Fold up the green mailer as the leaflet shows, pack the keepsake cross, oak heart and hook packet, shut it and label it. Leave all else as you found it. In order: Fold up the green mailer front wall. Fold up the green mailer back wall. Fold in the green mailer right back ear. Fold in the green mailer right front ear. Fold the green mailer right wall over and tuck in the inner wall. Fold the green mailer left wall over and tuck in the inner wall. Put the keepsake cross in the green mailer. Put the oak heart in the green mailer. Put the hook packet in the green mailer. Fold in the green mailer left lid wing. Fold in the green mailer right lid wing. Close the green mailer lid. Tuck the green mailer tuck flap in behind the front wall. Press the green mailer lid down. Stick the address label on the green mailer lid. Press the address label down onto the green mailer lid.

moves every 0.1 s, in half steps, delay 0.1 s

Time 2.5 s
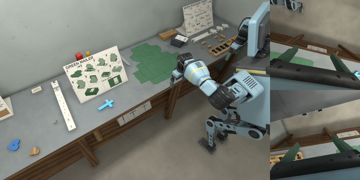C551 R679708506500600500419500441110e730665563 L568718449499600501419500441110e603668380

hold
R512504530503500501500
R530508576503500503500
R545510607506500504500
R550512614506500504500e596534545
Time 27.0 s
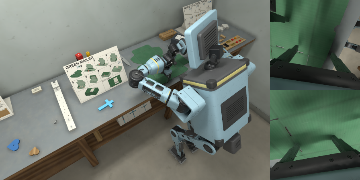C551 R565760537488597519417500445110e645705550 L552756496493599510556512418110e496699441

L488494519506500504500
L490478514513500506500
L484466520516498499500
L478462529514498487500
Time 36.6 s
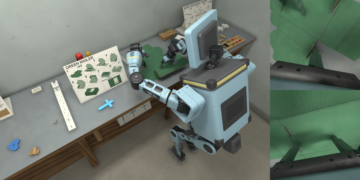C551 R565760537488597519416500445110e645705550 L513748533531593521441536428000e498709445

L538514529489466491500
L539520527490466489500
L534526524491466486500
L528532520491466486500
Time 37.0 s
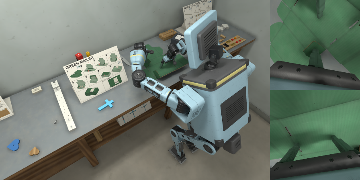C551 R565760537488597519416500445110e645706550 L522751539533592521465533412000e501708450

L520530516490466489500
L513528513490470489500
L504516507496482493500
hold
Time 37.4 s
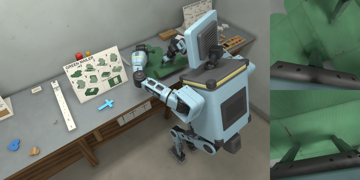C551 R565760537488597519416500445110e645706550 L526757542535591523489528405000e503712452

hold
hold
L493492498492486496500
L488478496487472492500
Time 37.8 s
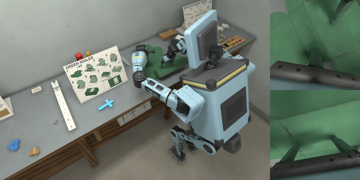C551 R565760537488597519416500445110e645706550 L526757541535591524491528405000e503712452

L482472491487466492500
L477472489485466494500
L472476486482466498500
L470482485483466500500
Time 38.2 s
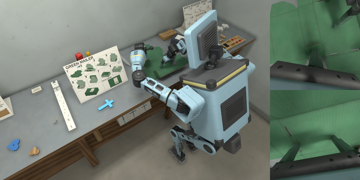C551 R565760537488597519416500445110e645706550 L522750539534591522517518403000e502709450

L464488481482468504500
L461492479482470508522
L461498479482470508500
L464504481482470508540
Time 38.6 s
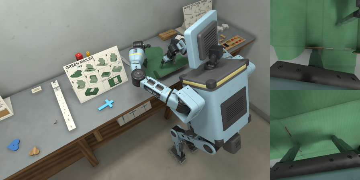C551 R565760537488597519416500445110e645706550 L515747534526595517539506408005e500704448

L476506485477476508532
L487504494473484507540
L491502511472494510500
L494502525472500512533
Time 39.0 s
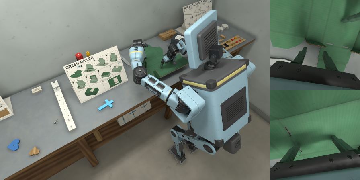C551 R565760537488597519416500445110e645706550 L510748531518598504553493416062e503702451

L511506526475502513500
L527510518482500515530
L535510498491500511500
L534508482
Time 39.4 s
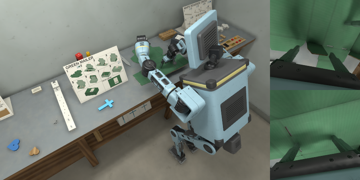C551 R565760537488597519416500445110e645706550 L514749535509599488554484418109e518700466

L525500474
L516492480
L512484481
L514482478
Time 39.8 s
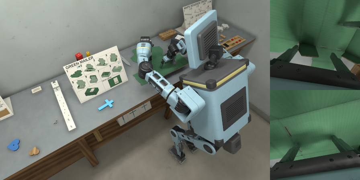C551 R565760537488597519416500445110e645706550 L519747531508599488555486417110e512699461

L517480475495502498500e487486486
Re493510498 L518480473494502494500e491486486
L519484470492500494500e487486486
L521488468492500494500e487490486
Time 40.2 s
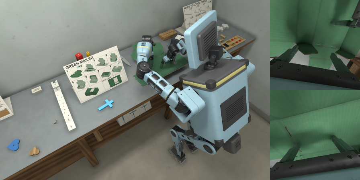C551 R565760537488598518418500443110e645706550 L522742526509599488554485417110e509696457

L522496467
L522498465492500494500
L524504464
L524512464492502494500
